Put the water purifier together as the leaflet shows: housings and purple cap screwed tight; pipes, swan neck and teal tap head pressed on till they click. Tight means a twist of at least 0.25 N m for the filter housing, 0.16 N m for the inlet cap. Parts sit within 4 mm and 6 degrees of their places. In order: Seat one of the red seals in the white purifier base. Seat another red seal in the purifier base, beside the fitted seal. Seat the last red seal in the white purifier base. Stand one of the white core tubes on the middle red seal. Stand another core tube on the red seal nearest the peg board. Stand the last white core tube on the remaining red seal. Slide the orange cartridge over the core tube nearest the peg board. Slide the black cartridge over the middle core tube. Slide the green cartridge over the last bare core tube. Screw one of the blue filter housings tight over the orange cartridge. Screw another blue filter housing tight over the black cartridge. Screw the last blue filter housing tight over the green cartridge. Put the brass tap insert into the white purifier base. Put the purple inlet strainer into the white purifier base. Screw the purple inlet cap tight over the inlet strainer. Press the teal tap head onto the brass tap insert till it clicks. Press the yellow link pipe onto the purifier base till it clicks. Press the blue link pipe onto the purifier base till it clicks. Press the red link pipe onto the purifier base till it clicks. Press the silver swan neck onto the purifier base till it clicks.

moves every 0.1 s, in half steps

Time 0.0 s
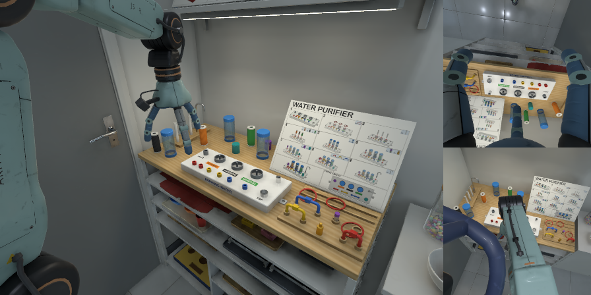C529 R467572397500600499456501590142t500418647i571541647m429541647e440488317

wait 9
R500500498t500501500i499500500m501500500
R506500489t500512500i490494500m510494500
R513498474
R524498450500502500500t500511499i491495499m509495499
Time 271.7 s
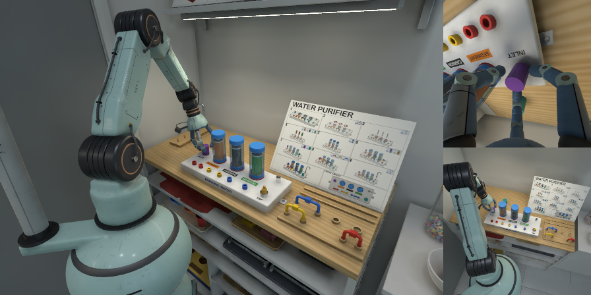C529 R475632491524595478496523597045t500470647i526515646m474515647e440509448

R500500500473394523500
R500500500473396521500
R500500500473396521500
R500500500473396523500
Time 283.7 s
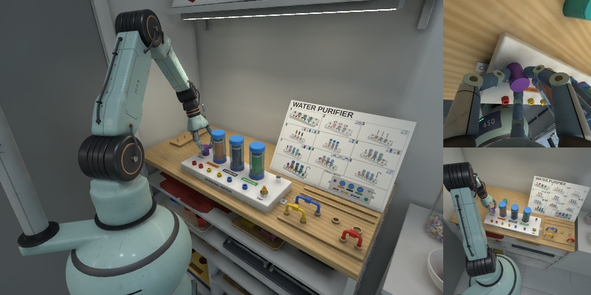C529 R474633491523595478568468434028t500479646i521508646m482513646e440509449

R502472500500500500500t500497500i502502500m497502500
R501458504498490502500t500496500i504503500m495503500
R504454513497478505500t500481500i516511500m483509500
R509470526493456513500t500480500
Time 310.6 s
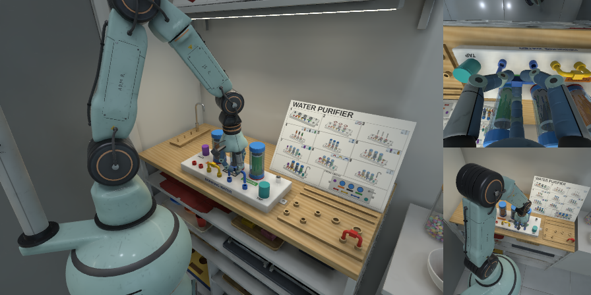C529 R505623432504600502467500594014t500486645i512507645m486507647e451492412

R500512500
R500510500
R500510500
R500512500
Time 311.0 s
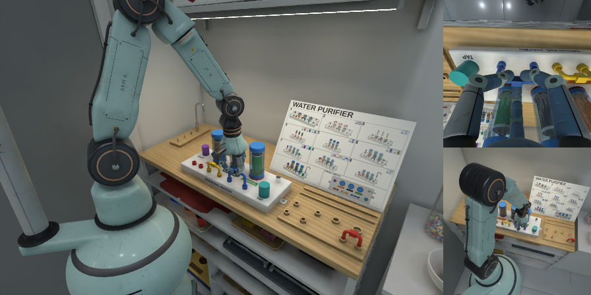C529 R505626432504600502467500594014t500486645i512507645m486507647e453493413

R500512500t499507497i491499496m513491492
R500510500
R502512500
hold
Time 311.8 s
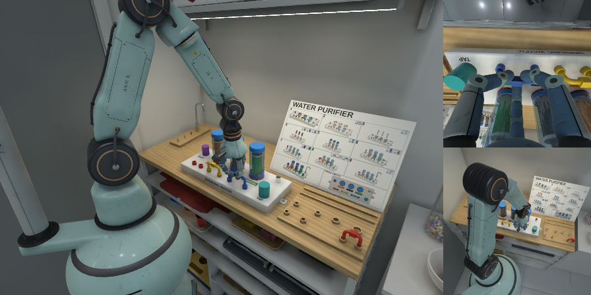C529 R505629432504600502467500594014t500485646i512507645m486507647e455494415

R500502500t499513493i483495491m521486485
R500504500t499520489i475490484m529482477
R500504500500502500500t499520489
R500508500t499520489m530481476
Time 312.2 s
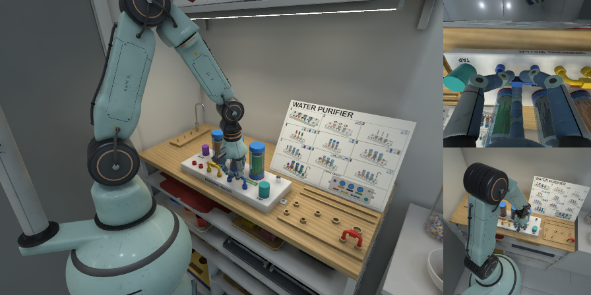C529 R505629431504600502468500595012t500487645i511507645m487507646e456494415

R500512500t499517490i478492487m526483480
R500514502t499519489i476491485m528482478
R500518502t499519489
R500520500i476486482m529484479
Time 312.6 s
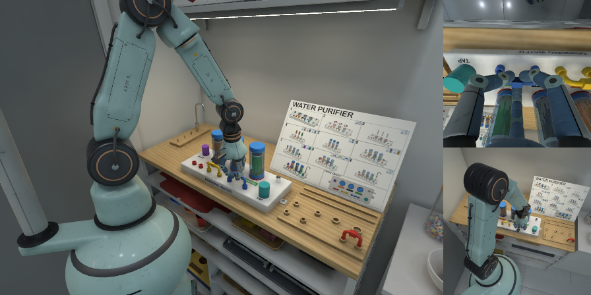C529 R505630431505600502468500595011t500487645i511506644m487507646e456495415

R500520500t500519489
hold
Ri480494487
R499510504
R499502504
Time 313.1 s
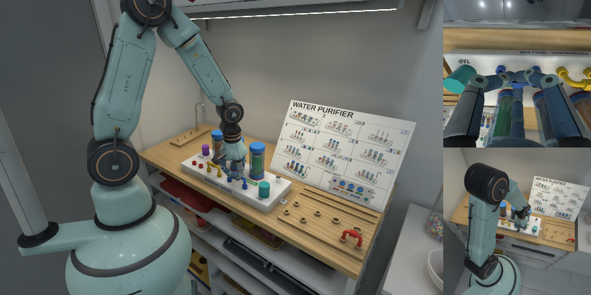C529 R506630431505600502468500595007t500488644i508498641m488509645e457495415

R499498504
R498496502
R500494502
hold
hold
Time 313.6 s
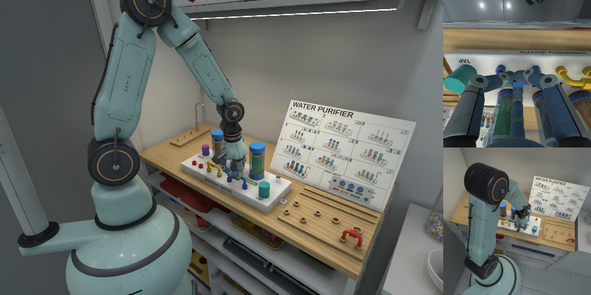C529 R506630431505600502468500595008t500488645i508498642m487509646e456495415

Rt500510495i489498493m515491491
R499492504t500500499i500501500m501500500
R500482502t500498500i502501500m498501500
R498472500t500496499i504503500m497502499
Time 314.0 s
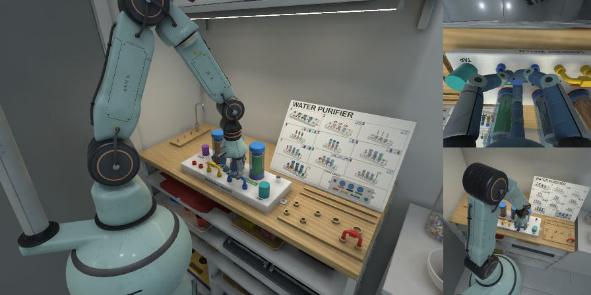C529 R505627431504600502468500595012t500485645i510498643m485510647e455494414

R496468489t500490500i512510502m492505499
R498470471t500483501i517515503m487507500
R506480442t500486502i515514504
R516488418500500502500m493503501
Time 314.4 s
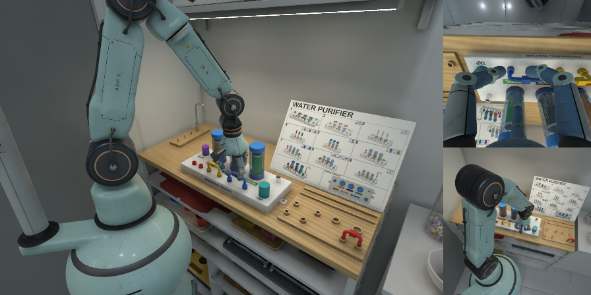C529 R506622422504600502468499595043t500470646i524512646m474516646e450491409

R542496411i505505502
R568500416498500502500
R589504422i501502500m499500500
R597506432498502502500
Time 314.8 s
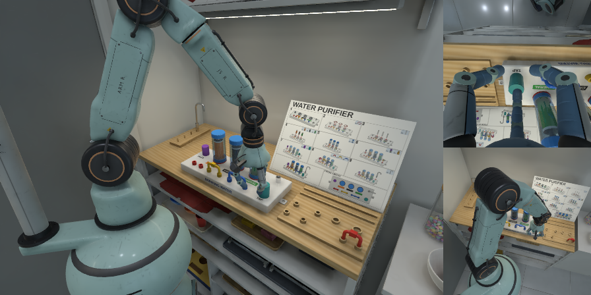C529 R521622405503600502468499595047t500468647i527515647m473516647e460493404

R601506435496502501500
R601508433
R601508433498500500500
R601508433498500502500
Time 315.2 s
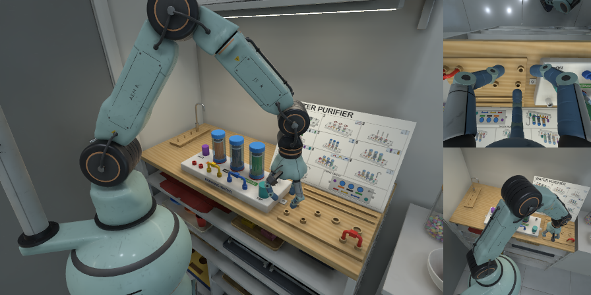C529 R543623390501600501468499595048t500468647i527516647m472516647e476501397

R600508430
R599508432
R601508433
R598508436498502500500
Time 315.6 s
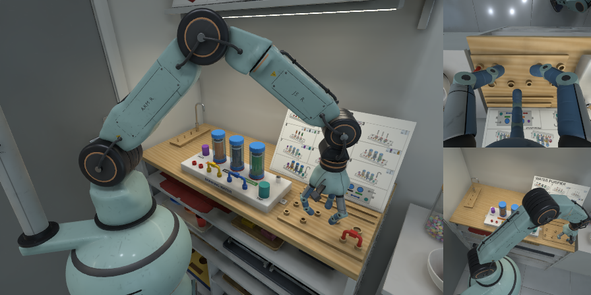C529 R565625375500600501469499595048t500468647i527516647m472516647e491512389

R586508446
R568506456
R547504469
R526502481
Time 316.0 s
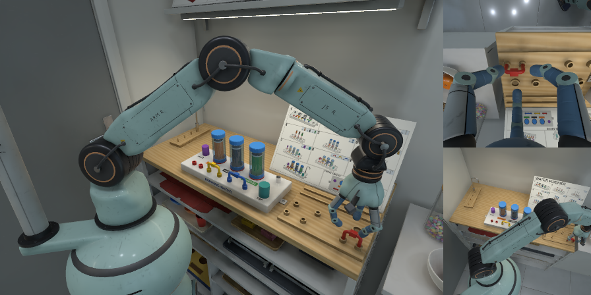C529 R578626366500600500469500595048t500468647i527516647m472516647e501524383

R512502492
hold
hold
hold
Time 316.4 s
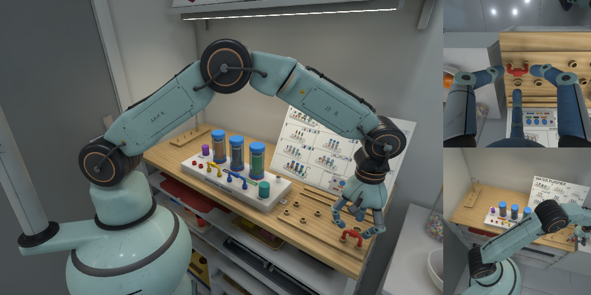C529 R579626365500600500469500595048t500468647i527516647m472516647e502525382

R502506502t500505500i496498500m504497500
R504516503500498500500
R503524505t500505500i496498500m504497500
R501526504t500505500i496497500m504498500
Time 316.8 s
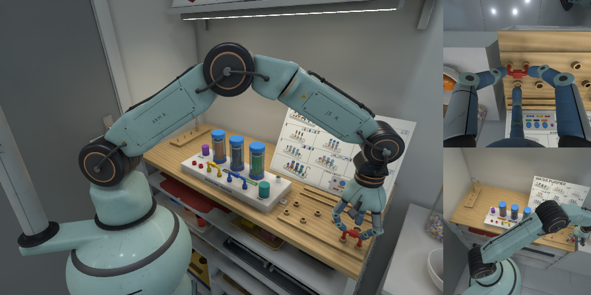C529 R579630366500600500468500595038t500474647i524514647m476513647e503527382

R500526502t500505500i496497500m504498500
R500524502t500505500i496497500m504498500
R500520502t500505500i496498500m504498500
R502512500t500505500i496498500m504498500
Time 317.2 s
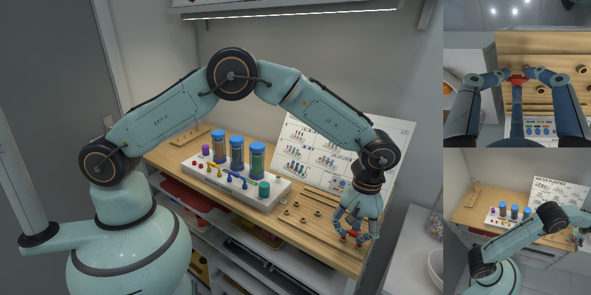C529 R579635367500600500468500595027t500480647i519511647m480511647e505529382

Rt500505500i496498500m504498500
Rt500505500i496498500m504497500
Rt500505500i496498500m504497500
Rt500505500i496498500m504497500
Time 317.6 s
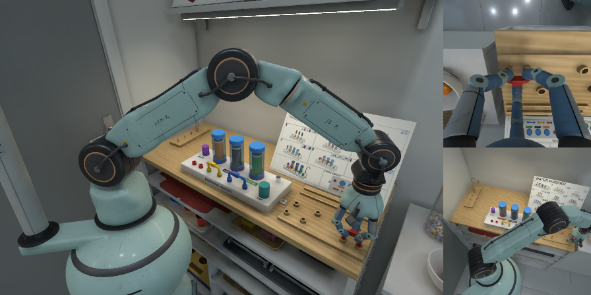C529 R579635366500600500468500595017t500485647i515509647m484509647e505529382

Rt500501500i496497500m502499500
Rt500499500i496497500m500500499
Rt500503499i498499499m504498498
R500500500t500508497i494497496m508495496
R500488500t500510496i492496495m511494495
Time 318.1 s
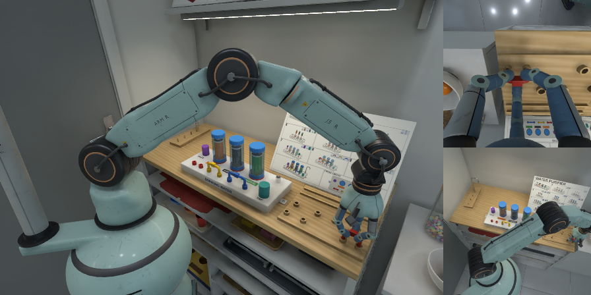C529 R579635366500600500468500595015t500486647i513507647m485509647e505529382

R498476502
R486468509m510493495
R471466523t500507497
R449464543i494500498m510491495
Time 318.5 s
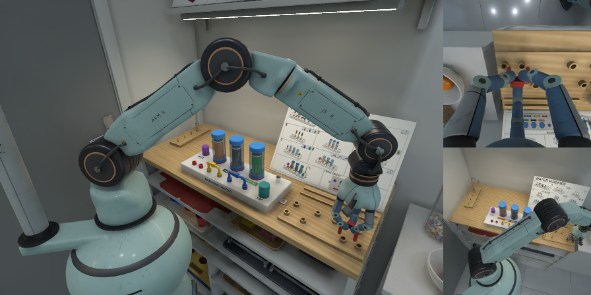C529 R576629369500600500468500595011t500488646i511505645m485510647e501524384

R429464561
R414466573i494500498m511490494
R407470577t500507496i493499497m513490493
R404472581t500508496i492499496m514489492
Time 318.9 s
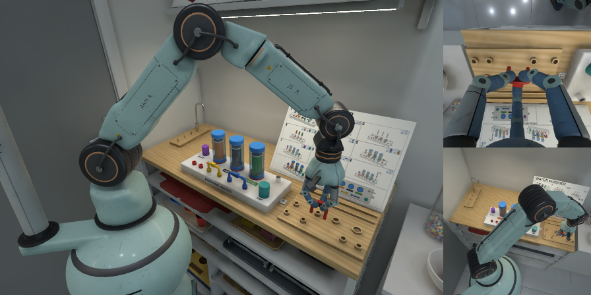C529 R559621384501600500468501595011t500488646i510505645m485509647e487508393

R404472581t500509495i491499496
R404474583m513489492
R406476581
R404478581
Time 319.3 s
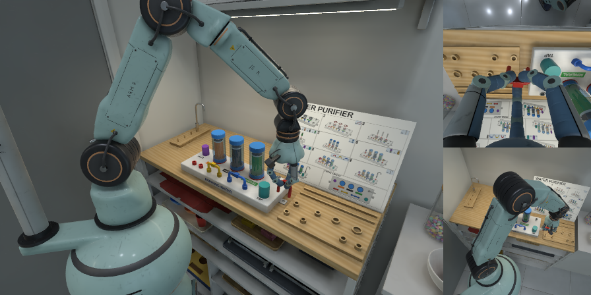C529 R538615402501600499468501595011t500489646i509505645m484509647e469497402

R402480582
R402480584
R403482585
R403486585t499508496i493500497m514489492
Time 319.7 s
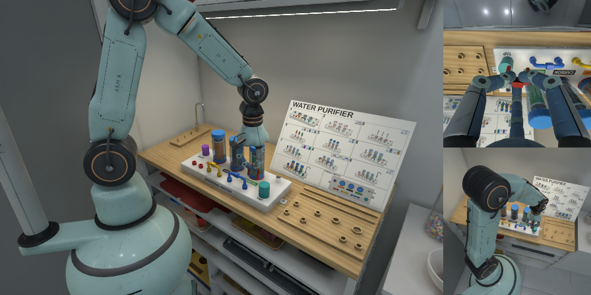C529 R516611420501600499468501595011t500489646i509506645m484509647e451491407

R406488583
R405492585
R405496585504500503500
R405502587
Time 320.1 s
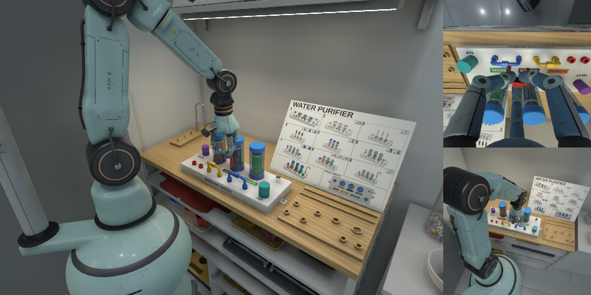C529 R496609438501600499468501595011t500489646i509506645m484508647e438488408

R405508585
R407516585t499508496i494500498m515489491
R411524586
R426530575
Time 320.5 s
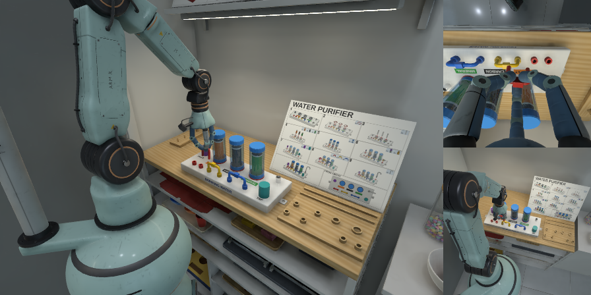C529 R476613456501600499468501595011t500489646i509506645m484509647e433488411

R441532562
R459528541
R476518526t499508496i494501498
R489508512t499508496
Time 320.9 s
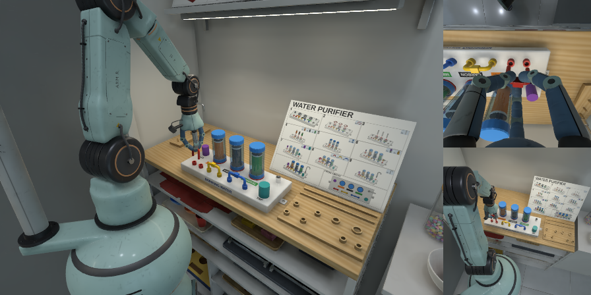C529 R466618466501600499468501595011t500489646i509506645m484509647e434490417

R497502505502500502500t499508496
Rt499508496
Rt499507496
Rt499507496
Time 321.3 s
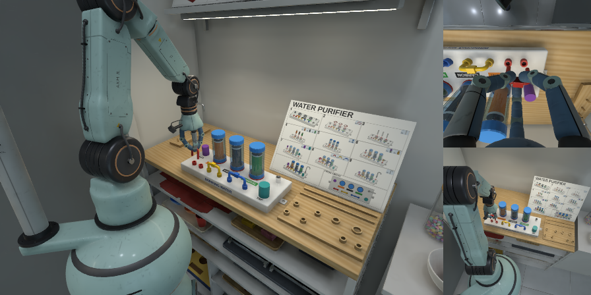C529 R466619466500600500468500595011t500489646i509506645m484509647e434490418

R503502496505494495500t499507496m516488490
R504504493510486492500t499507496i495501498
R502506492512482490500t499507496
R501506494512484490500t499507497
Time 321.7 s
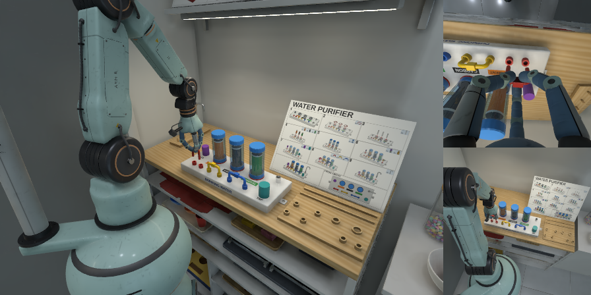C529 R467619465505600506460496592011t500489645i510506645m484508647e433489415

R501504496507492493500
R500502498
R500502500t499508496
Rt499508496
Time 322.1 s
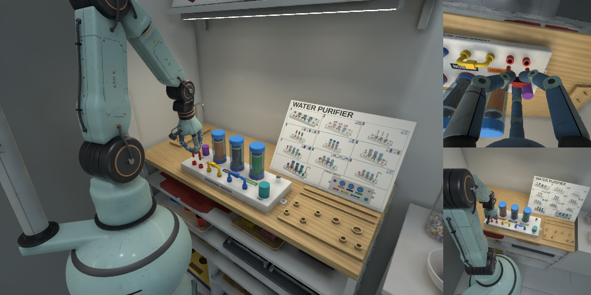C529 R467620465508599510457494590011t500489646i510506645m484508647e432489414

Rt499508496
Rt499508496
R500502500t499508496
R500506500t499507496
R500508500t499507496
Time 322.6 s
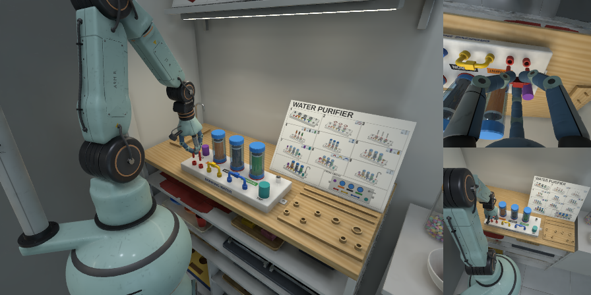C529 R467621465507599510457494590011t500489646i510506645m484508647e433489414

R500510500498500502500t499507496
R498512500t499507497
R500512502
R500510500
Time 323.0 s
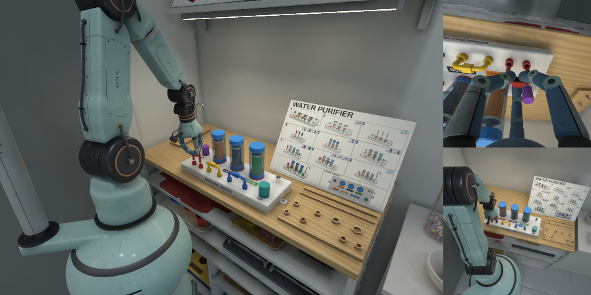C529 R467623465507599509457495590011t500489646i510506645m484508647e434490417

R500510500t499508496
R500512500t499508496m516489490
R500512500t499508496
R500512500t499507496
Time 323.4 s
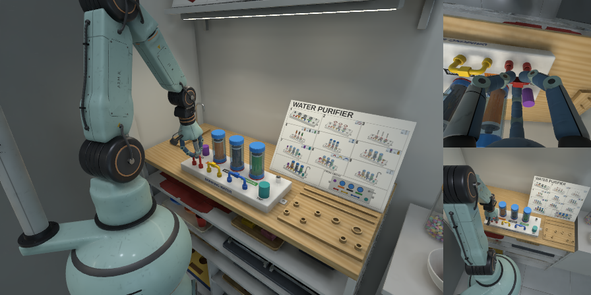C529 R467626465507599509457495590011t500489646i510506645m484508647e435491419

R500510500t499507496
R500510500t499507496
R500510500t499506498i496501499m514490492
R500508500t499505498i498501499m512492493
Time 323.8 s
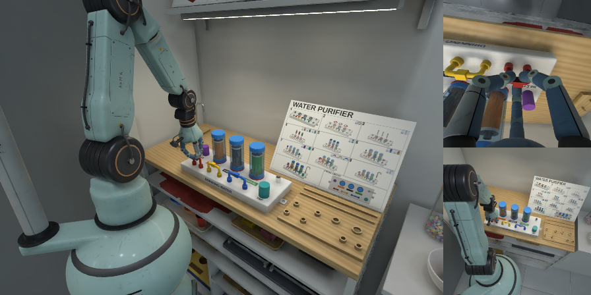C529 R467628465507599509457495590011t500489646i510506645m484508647e436492421

R500504500t499505498
Rt499505497
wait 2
R500502500t499507497i494500498m516489490
R500504500500502498500t499512494i487497494m522485486
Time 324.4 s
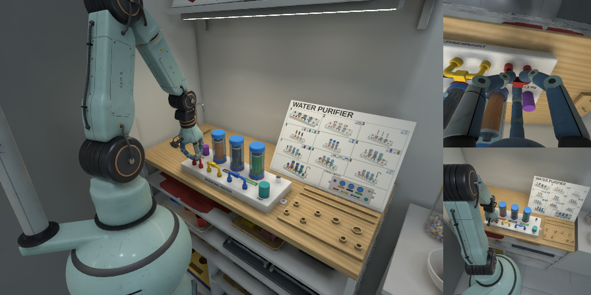C529 R467629465507599509457495590011t500489646i510506645m485509647e436492422

Rt499514493i484495492m524484484
R500504502t499514493m525484483
R500508502t499514493
R500512500t499514492i485496492m527483481
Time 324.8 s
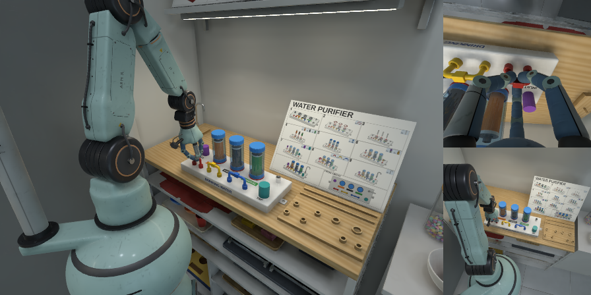C529 R467629465508599509458495590009t500490645i508505644m484509646e437492422

R500514500t498516491i483494490m529481478
R500518500t498518489i481493488m531480475
R500518500t498519489i480493487m531480476
R500518502t500519488i478487483m530483479
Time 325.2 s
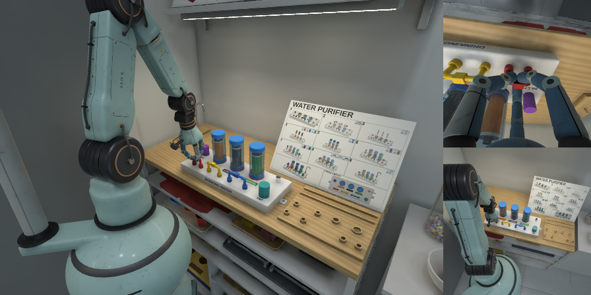C529 R467630465508599509458495590007t500491644i507504643m485509646e437493423

R500518502
R500516502
R498510502
R498502502
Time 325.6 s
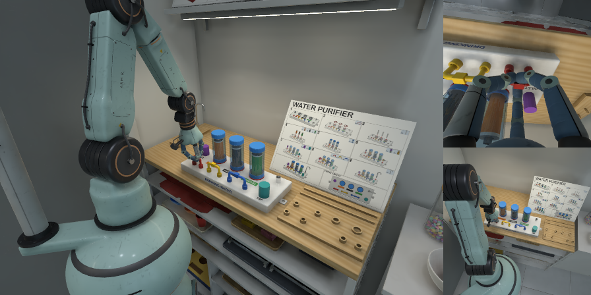C529 R467630465508599509458495591006t500491644i506501643m485510646e437493423

R498498502
R498496502
R498496502
hold
R498496502
hold
Rt500515492i484493488m523486486
R498494502t500505497i494498496m508495496
